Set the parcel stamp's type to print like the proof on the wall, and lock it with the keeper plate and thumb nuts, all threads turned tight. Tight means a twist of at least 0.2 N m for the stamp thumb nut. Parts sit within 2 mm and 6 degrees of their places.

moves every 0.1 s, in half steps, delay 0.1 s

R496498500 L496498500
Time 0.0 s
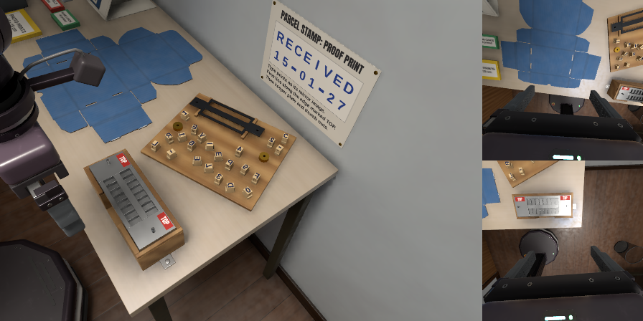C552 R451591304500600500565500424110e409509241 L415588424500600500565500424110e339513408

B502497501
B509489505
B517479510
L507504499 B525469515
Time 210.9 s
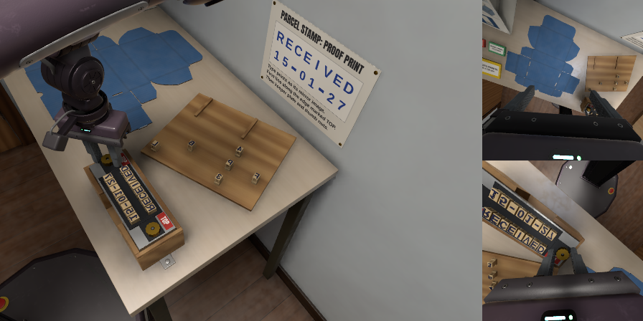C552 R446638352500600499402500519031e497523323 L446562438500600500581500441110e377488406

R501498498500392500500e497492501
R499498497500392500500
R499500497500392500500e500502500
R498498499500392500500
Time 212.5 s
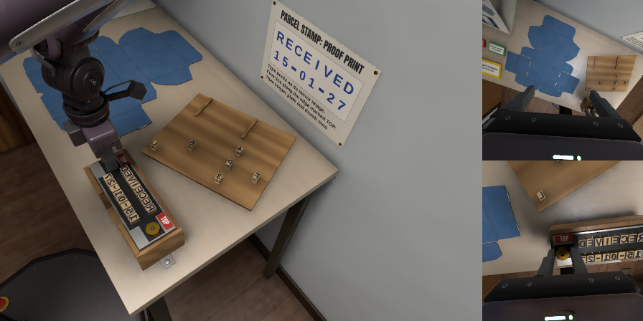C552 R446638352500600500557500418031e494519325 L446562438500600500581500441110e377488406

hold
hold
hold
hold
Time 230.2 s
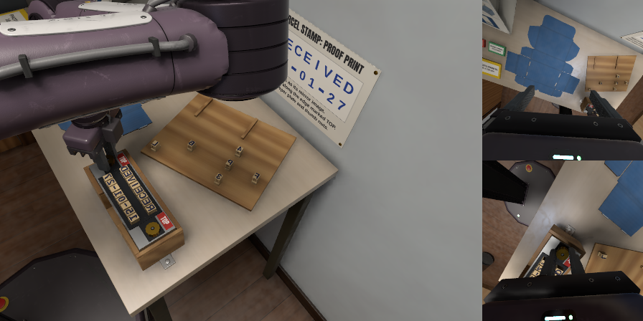C552 R446639352500600500532500595024e503541316 L447562438500600500581500441110e377488406

R498500499500608500500e501502498
R498500499501608498500e498496505
R497500501501606498500
R497500501502588501500e501514494
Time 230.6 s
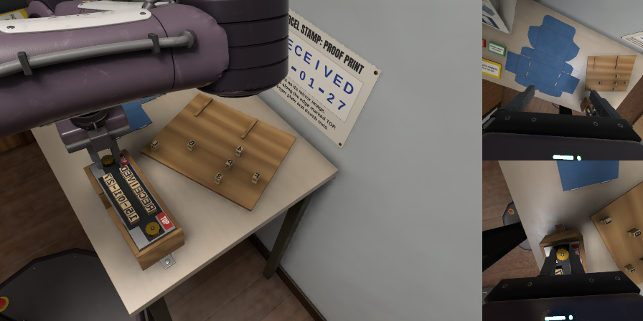C552 R446639352500600500587500550024e503541316 L447562438500600500581500441110e377488406

R500500500502566501510
R500500500500536500507
R498500499500512500500
hold
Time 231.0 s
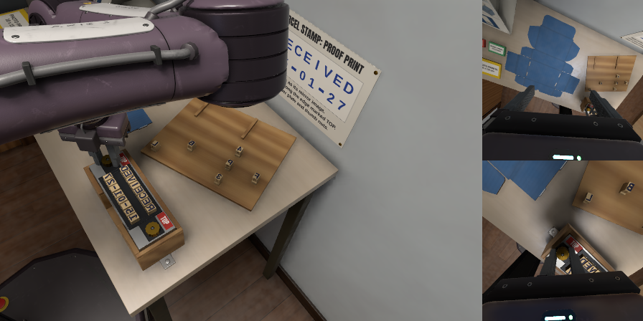C552 R446639352500600500600500492024e503543315 L446562438500600500581500441110e377488406

hold
hold
R499498497500496500500
R499498497500474500500
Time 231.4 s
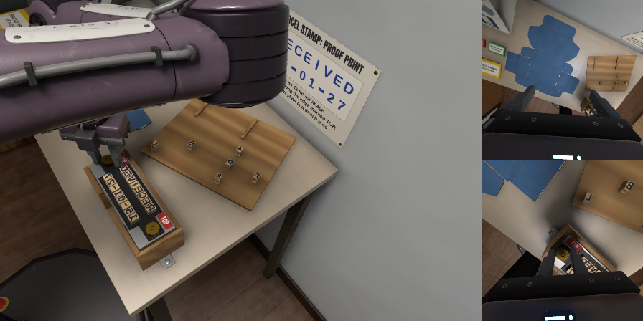C552 R446639352500600500600500491031e503543315 L447563438500600500581500441110e377488406

R498498499500448500500
R498498499500422500500e499482506
R498500499500402500500
R498500499501392498500e494476513
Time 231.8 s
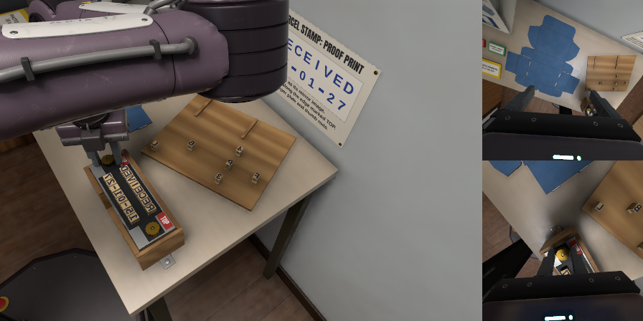C552 R446639352500600500596500527031e503541316 L447562438500600500581500441110e377488406

R498498499500392500500
R499498497500392500500
R499500497500392500500e493474510
R499498497500392500500
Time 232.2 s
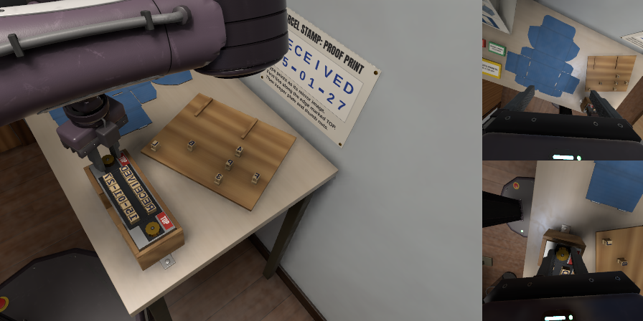C552 R446639352500600500555500584031e502537318 L446562438500600500581500441110e377488406

R499498497500392500500
R498500499500392500500e493476510
R500500500500392500500
R500498500500392500500
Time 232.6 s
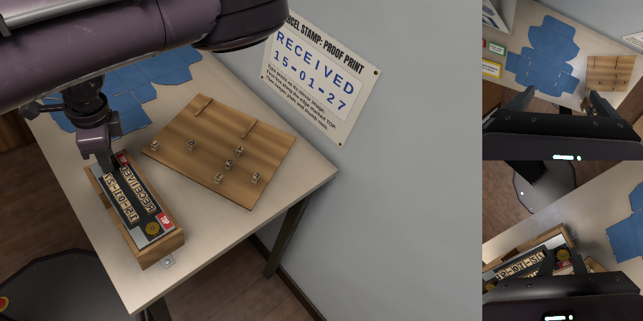C552 R446639352500600500466500594031e500531320 L447562438500600500581500441110e377488405

R499498497500392500500e489472510
R499498497500392500500
R499500497500392500500
R498498499500392500500e485472513
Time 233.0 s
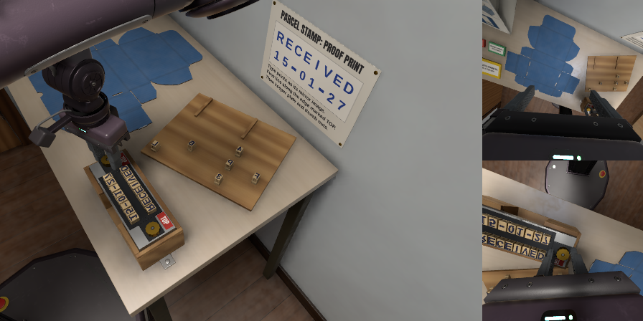C552 R446639352500600500412500548031e497525323 L447563438500600500581500441110e377488405

R498498499500392500500e496488505
R499500497500392500500
R499500497500392500500e500500500
R500498500500390500500e501502498
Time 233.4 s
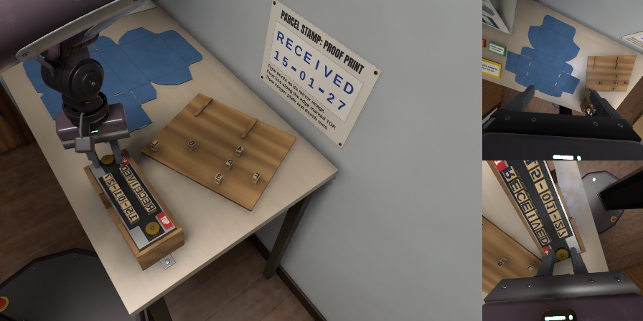C552 R446639352500600500405500468031e495522325 L446562438500600500581500442110e377488406

R499498497500392500500
R498498499500392500500e503500497
R498500499500392500500e503504499
R499500497500392500500e503508497
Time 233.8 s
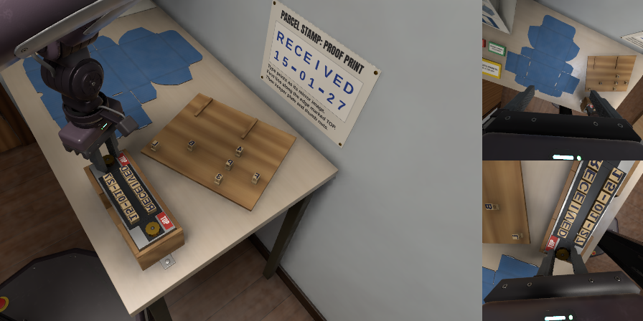C552 R446639352500600500469500405031e495521325 L446562438500600500581500441110e377488405

R501498498500396500500
R499498497500412500500
R498500499500434500500
R498500499500464500500
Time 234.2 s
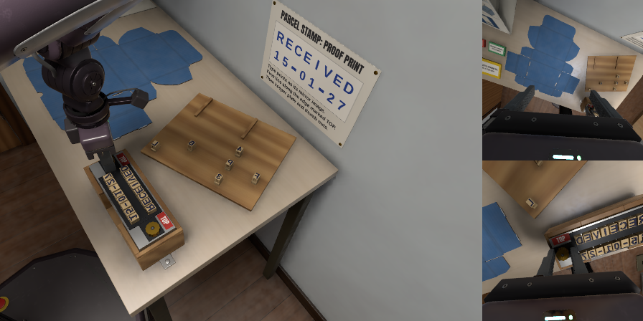C552 R446639352500600500543500410031e495520325 L447562438500600500581500441110e377488406

R498498499500488500500
hold
R499500497500500500469
hold
hold
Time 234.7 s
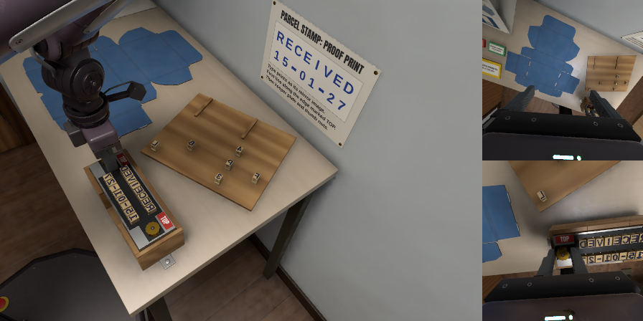C552 R446639352500600500557500418031e494519326 L446562438500600500581500441110e377488406

hold
hold
hold
hold
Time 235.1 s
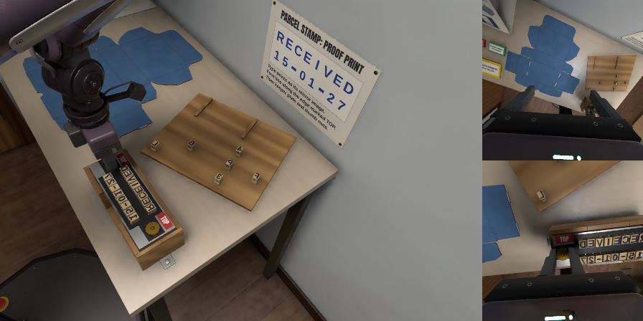C552 R446639352500600500557500418024e494519326 L447562438500600500581500441110e377488406

hold
R499498497500526500500
R499498497500552500500
R499498497500576500500
R498498499500594500500
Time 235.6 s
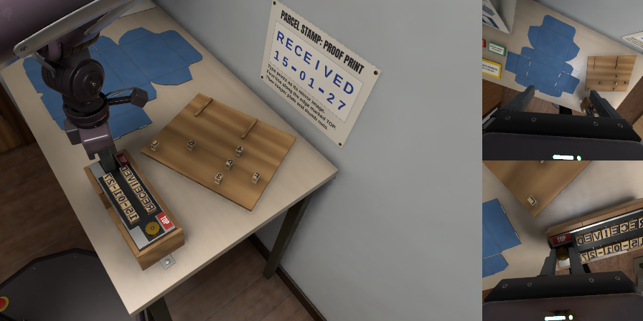C552 R446639352500600500534500406024e495521325 L447562438500600500581500441110e377488406

R498498499500600500500
R498498499500602500500
R499498497500604500500
R499498497500604500500e508522491
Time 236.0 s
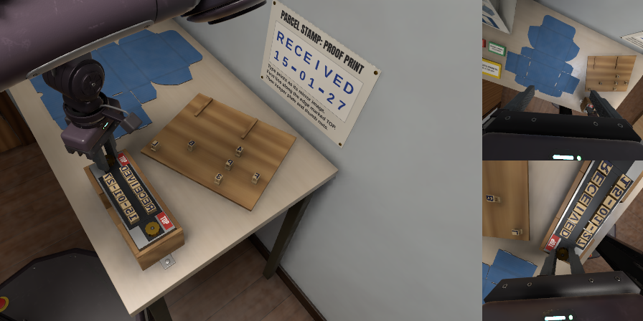C552 R446639352500600500459500409024e498527322 L447562438500600500581500441110e377488406

R499498497500604500500
R498498499500604500500
R498498499500602500500
R498498499500602500500
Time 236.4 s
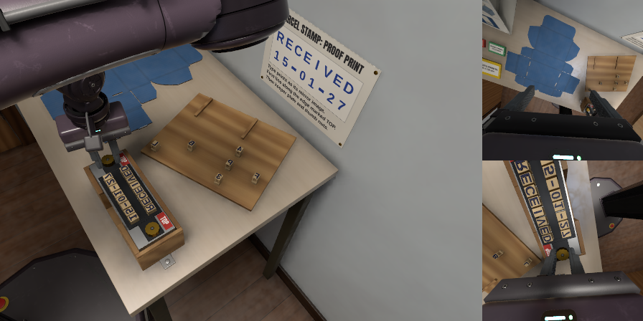C552 R446639352500600500406500465024e500532320 L447562438500600500581500441110e377488406

R498498499500604500500e504520491
R499498497500604500500
R499498497501602498500
R499498497500600500500
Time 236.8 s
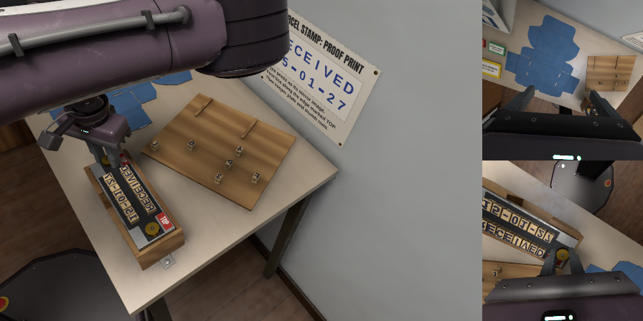C552 R446639352500600500405500532024e502537318 L447562438500600500581500441110e377488406

R498500499500584500500
R498498499500562500500e498508499
R498498499500536500500
hold
